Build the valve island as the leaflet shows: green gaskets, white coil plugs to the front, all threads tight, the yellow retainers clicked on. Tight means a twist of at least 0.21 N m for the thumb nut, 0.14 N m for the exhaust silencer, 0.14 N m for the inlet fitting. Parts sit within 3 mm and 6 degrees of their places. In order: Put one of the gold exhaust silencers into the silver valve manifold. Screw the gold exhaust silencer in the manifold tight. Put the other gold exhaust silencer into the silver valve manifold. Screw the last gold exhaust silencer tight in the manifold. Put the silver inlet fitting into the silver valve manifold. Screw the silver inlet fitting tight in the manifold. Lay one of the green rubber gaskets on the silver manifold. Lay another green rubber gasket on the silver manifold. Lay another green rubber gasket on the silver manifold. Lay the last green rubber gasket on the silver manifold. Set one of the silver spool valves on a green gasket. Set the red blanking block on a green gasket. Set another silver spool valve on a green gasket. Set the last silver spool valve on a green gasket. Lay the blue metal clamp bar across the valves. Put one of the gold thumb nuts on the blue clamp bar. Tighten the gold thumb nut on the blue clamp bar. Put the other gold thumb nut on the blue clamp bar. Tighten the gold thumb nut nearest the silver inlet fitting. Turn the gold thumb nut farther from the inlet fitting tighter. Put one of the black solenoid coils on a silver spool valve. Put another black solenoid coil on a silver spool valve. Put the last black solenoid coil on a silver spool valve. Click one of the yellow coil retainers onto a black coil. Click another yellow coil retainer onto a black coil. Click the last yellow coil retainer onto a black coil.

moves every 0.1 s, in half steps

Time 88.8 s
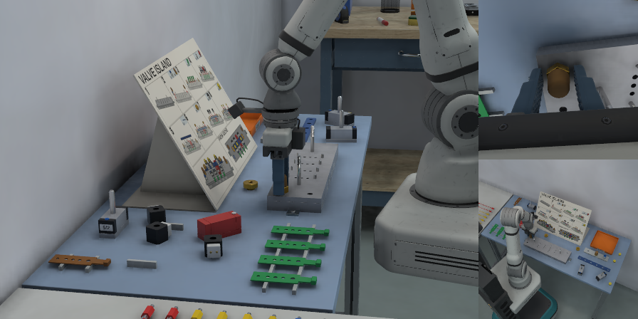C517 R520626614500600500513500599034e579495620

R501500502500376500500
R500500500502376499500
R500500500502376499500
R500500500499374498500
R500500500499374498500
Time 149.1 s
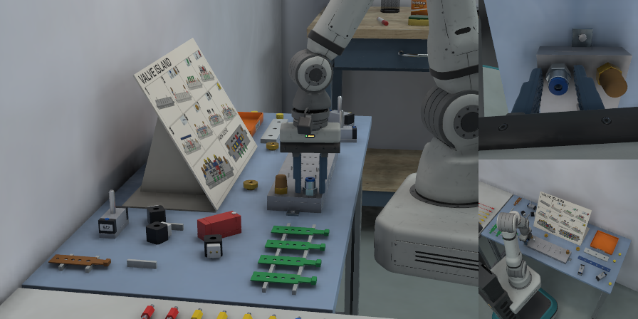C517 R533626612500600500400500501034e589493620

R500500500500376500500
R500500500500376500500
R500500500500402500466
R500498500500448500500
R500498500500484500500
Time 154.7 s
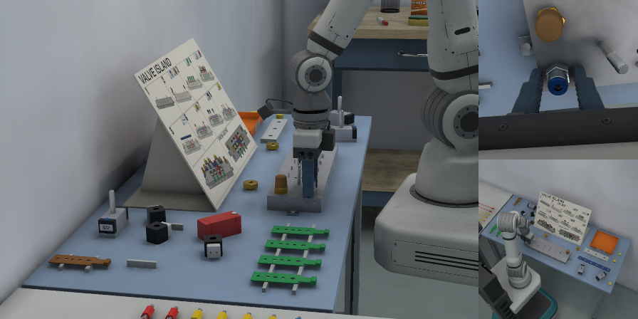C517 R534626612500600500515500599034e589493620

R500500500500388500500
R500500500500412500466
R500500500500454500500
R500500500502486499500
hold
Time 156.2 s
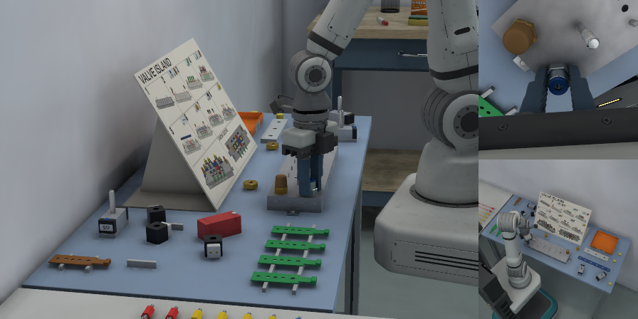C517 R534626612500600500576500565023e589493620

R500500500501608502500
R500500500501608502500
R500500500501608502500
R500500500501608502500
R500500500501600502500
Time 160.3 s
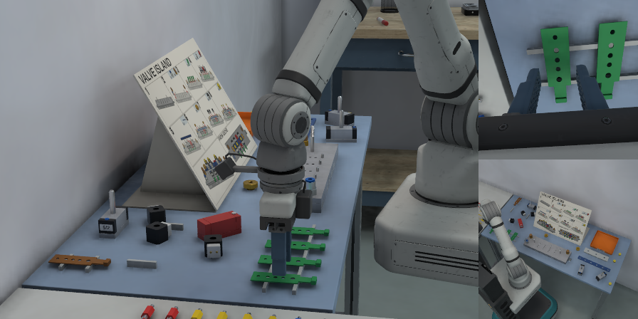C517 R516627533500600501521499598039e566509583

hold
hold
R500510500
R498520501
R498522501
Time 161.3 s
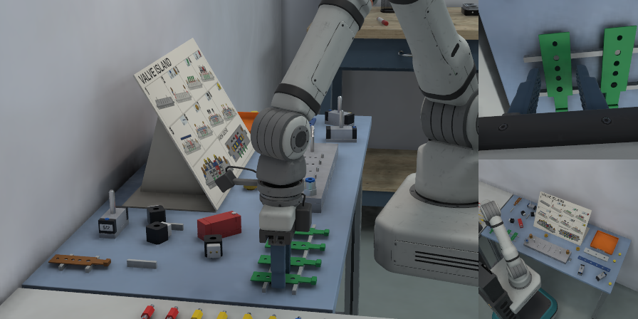C517 R516632533500600500521500598039e564511581

R500502500
hold
hold
hold
hold
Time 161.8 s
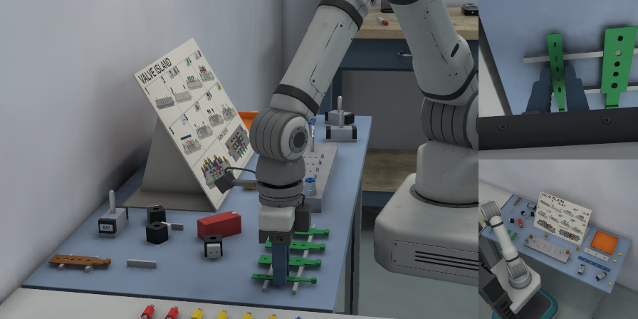C517 R515633533500600500521500598013e563511581

hold
hold
R500494500
R500474500
R501450504
R504426522
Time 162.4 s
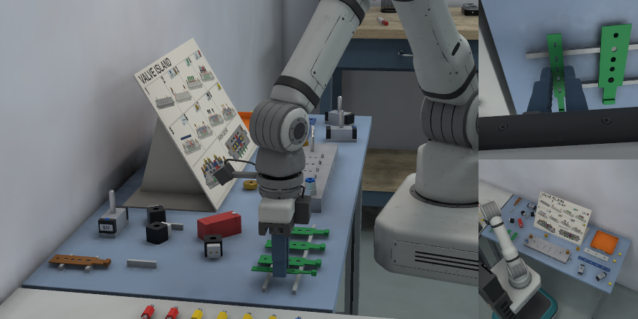C517 R515628533500600500521500598012e565509583

R508416544
R514422578
R519438604
R523456623
R525470629
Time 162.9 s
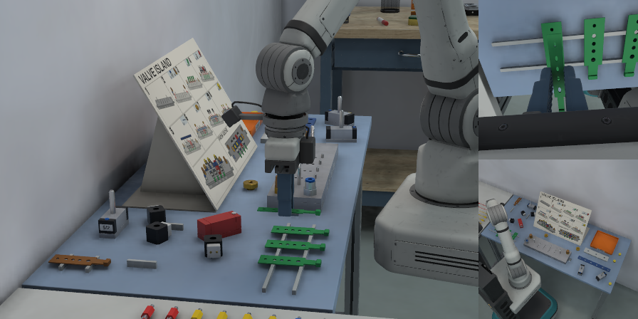C517 R519611554500600499521501598012e578498601

R525482632
R523488633
R524494635
R524498635
R524500635
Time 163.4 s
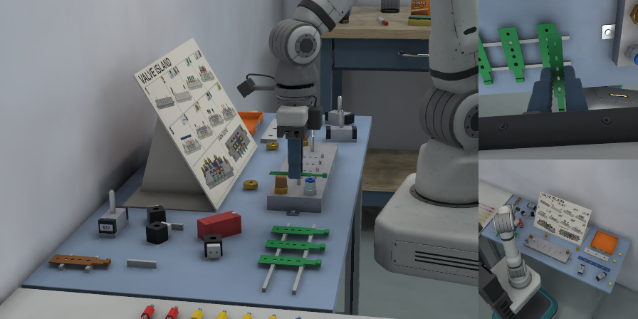C517 R525608587500600499521501598012e593493617

R524500635
R524500635
R523500633
R522504631
R522510621
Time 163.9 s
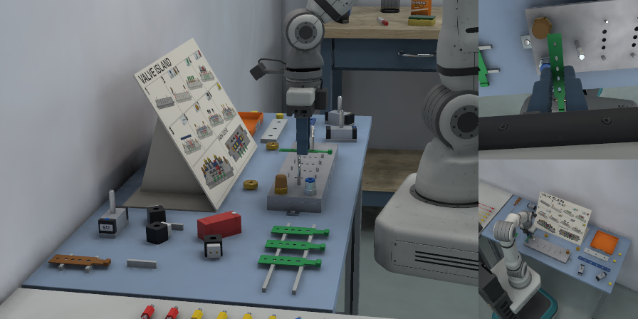C517 R531608620500600499521501598012e604492623

R519530594
R510548560
R505558529
R500554510
R501534502
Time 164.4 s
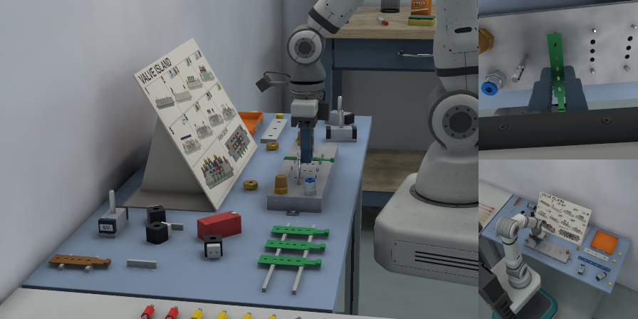C517 R534619634500600500521500598012e596492624

R500512500
hold
hold
hold
R497510500
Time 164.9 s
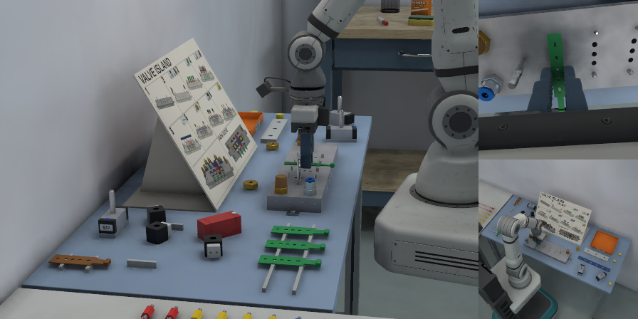C517 R534620634500600500521500598012e595492624

R497518500
R497520500
R500516500
R502512499
R500508500
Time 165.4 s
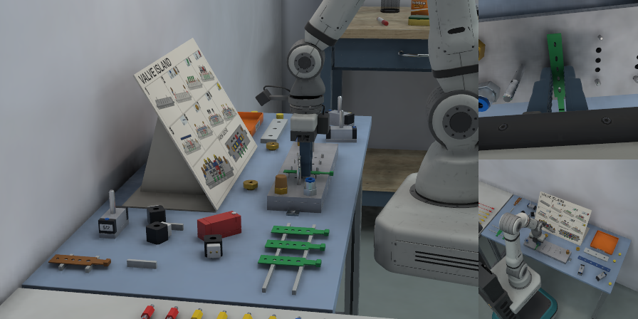C517 R533625634500600500521500598012e590493625

R500504500
R500502500500500500516
R500502500
R500502500
hold
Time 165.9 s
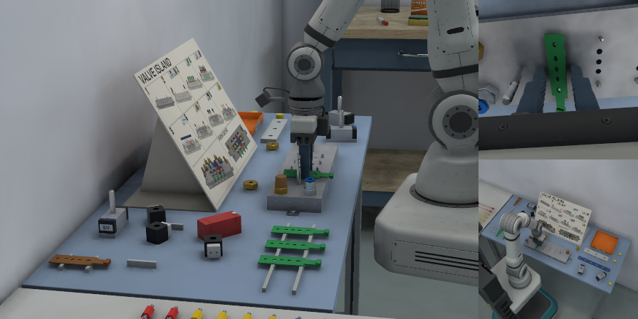C517 R533625634500600500521500598028e589493625

hold
hold
hold
R500502500
hold
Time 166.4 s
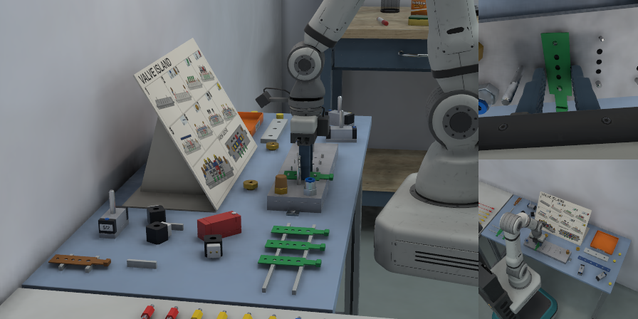C517 R533626634500600500521500598028e589493625

R500504500
R500504500500500500507
hold
hold
hold
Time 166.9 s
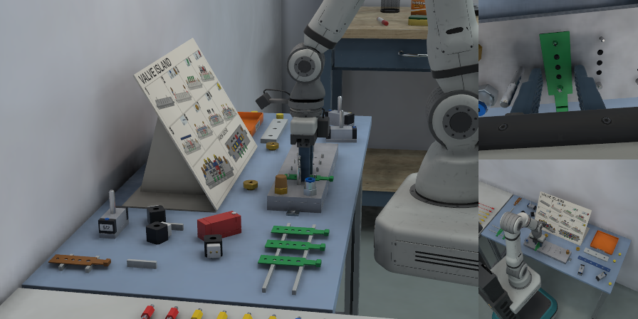C517 R533626634500600500521500598035e588493625

hold
hold
R500468500
R500434500500500500504
R500400497
R498394484
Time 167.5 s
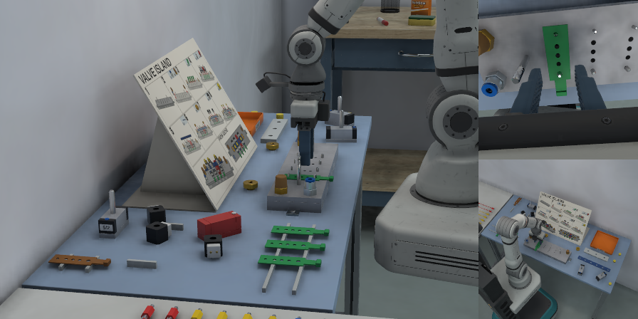C517 R534615634500600500521500598040e599492624

R491414444
R483448402
R480480375
R480500367
R483516368
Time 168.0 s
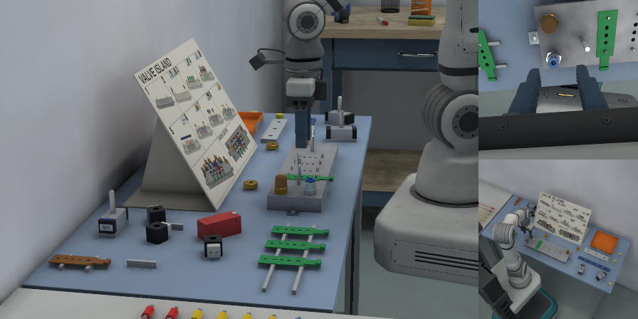C517 R530603611500600501521499598039e606492623

R479530370
R481548379
R483562392
R490574420
R493578445
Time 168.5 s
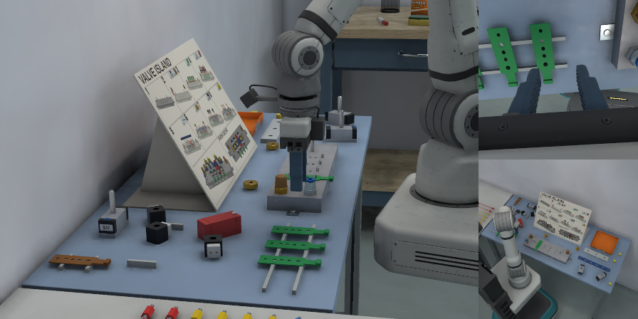C517 R526615583500600501521499598039e587494614

R498572471
R499558486
R499532496498500501500
R500512500
hold
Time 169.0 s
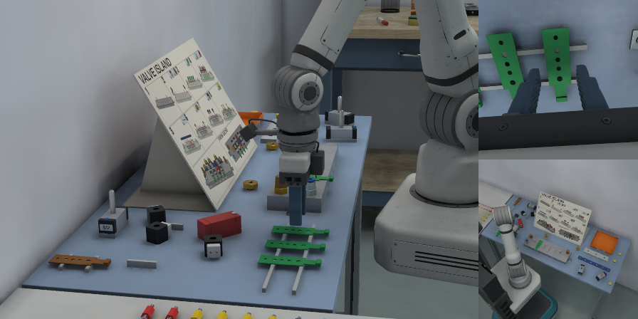C517 R525626579500600500521500598039e578497608

hold
hold
R502512499
R502522499
R502524499
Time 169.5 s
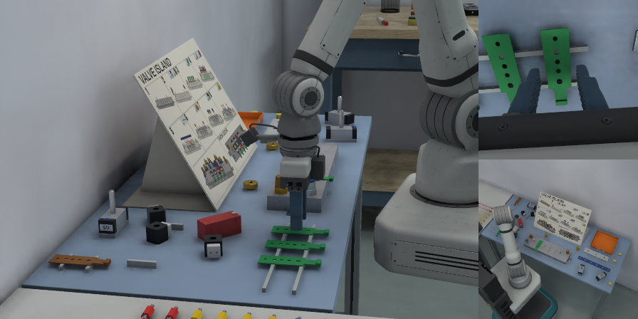C517 R525629579500600500521500598039e576497607

R500516500
R500512500
R500512500
R500510500
R500504500500498500460
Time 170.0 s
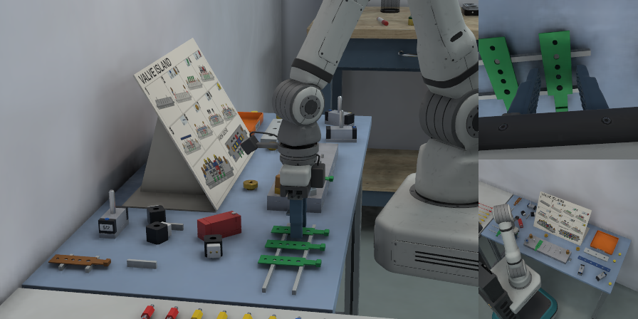C517 R526632579500600500521500598039e573498605

hold
R500500500
hold
hold
hold
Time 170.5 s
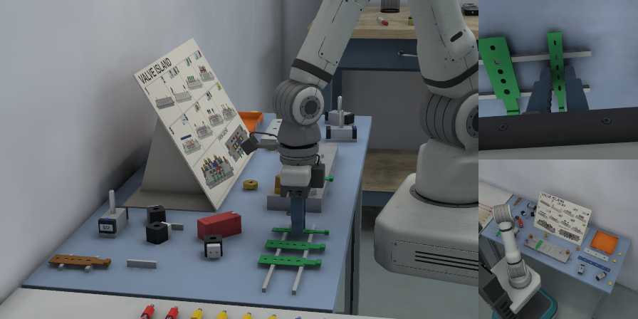C517 R525632579500600500520500598013e573498605

hold
hold
R500496500
R500476500
R500450503
R503426520
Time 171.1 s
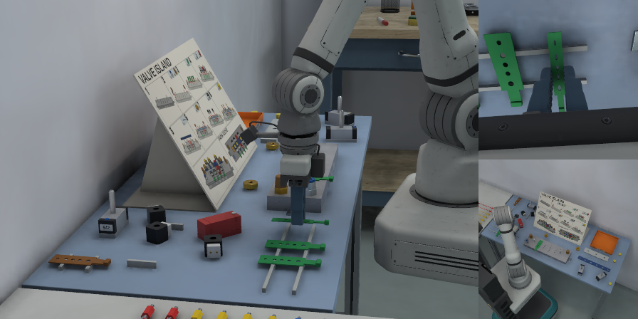C517 R526626580500600500520500598012e577497607

R507416542
R514422578
R519436604
R520456623
R521470630
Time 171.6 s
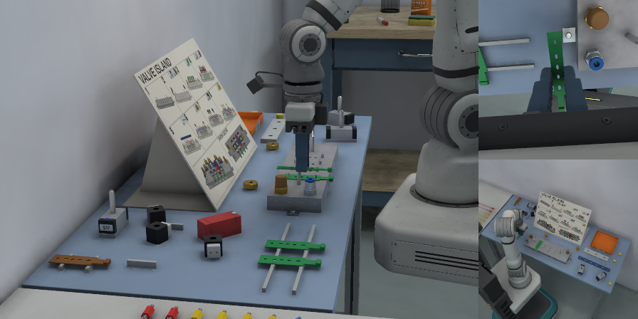C517 R529609603500600499520501598012e597492620

R513484633
R504492635
R503498636
R510502636
R522510631
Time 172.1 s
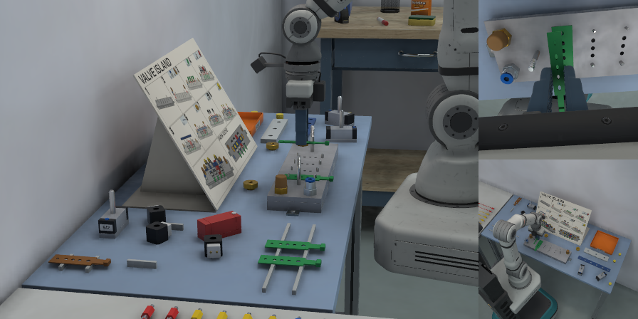C517 R532608636500600499520501598012e604492623

R529520621
R532534601
R529544578
R521550547
R511548524
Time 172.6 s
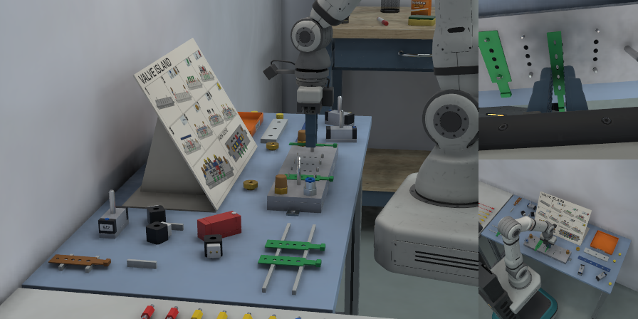C517 R538617656500600500520500598012e597492627

R503532508
R500512503500502500500
hold
hold
R500500500
R500506500
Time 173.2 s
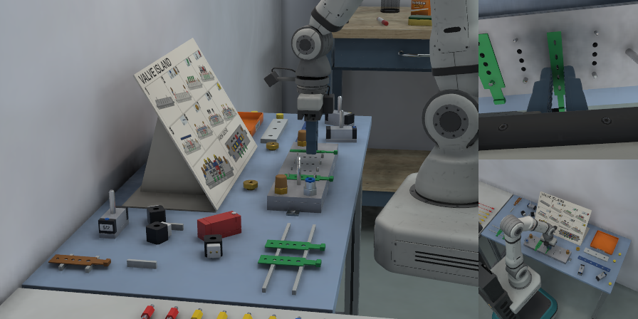C517 R539620657500600500521500598012e594492628

R500514500
R500520500
R500518500
R500514500
R500510500
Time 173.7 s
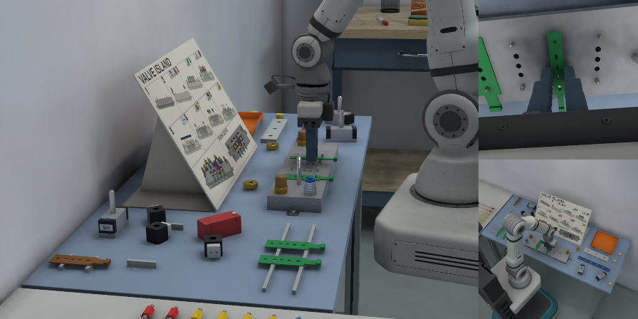C517 R538624657500600500521500598012e590493630

R500506500
R500504500
R500504500500500500515
hold
R500504500
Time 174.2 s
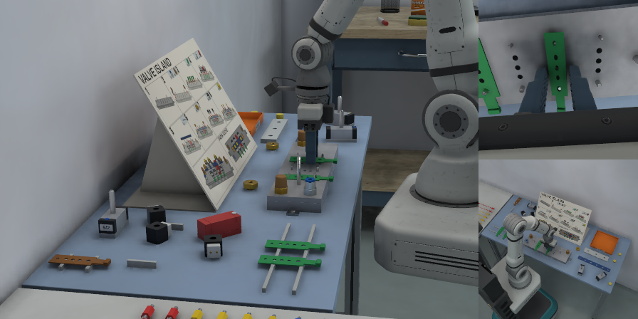C517 R538625657500600500521500598027e589493631

hold
hold
R500502500
R500504500
R500506500
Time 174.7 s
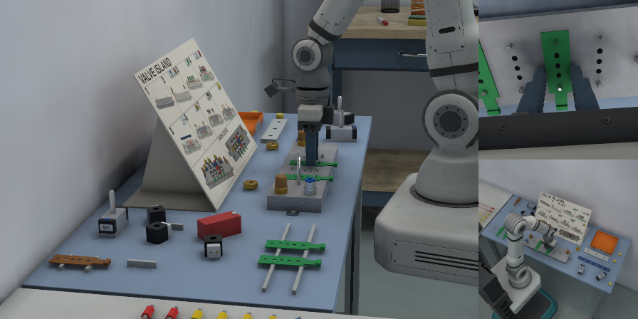C517 R538626657500600500521500598027e589493631

R500504500500500500508
hold
hold
hold
hold
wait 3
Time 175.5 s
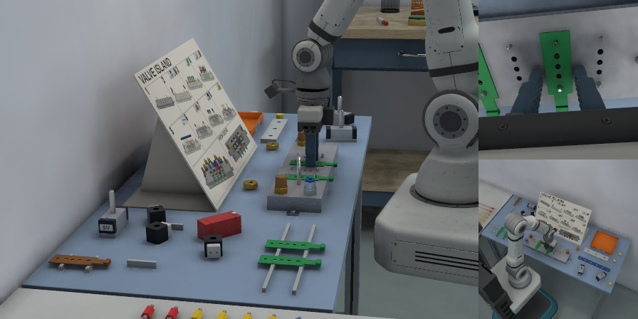C517 R539626657500600500521500598035e588493631

R499470498500500500504
R496438491
R485422464
R472430431
R463448402
